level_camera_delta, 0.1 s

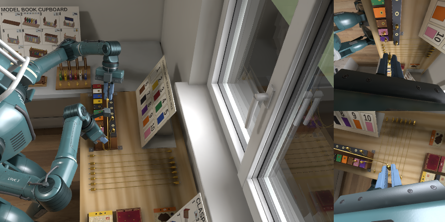R -151 1101 967, 39 88 27, 56 1 -83, 10. L -159 1102 1207, -5 91 -40, 99 -1 -14, 10. Base. Camera 1349, 6 69 72, 100 -8 0

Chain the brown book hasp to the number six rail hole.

R500500502500500500490 L500500502500500500490 B496522500
